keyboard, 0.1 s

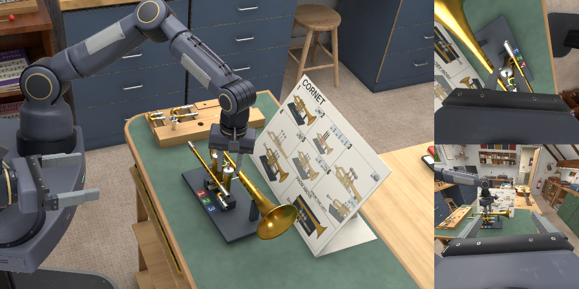R -197 732 735, 90 15 42, 44 -13 -89, 110. L 98 972 1035, 0 100 0, -99 0 12, 34. Base. Camera 1130, 5 65 75, 100 -7 0

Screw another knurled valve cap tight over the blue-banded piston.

L> w1 q10
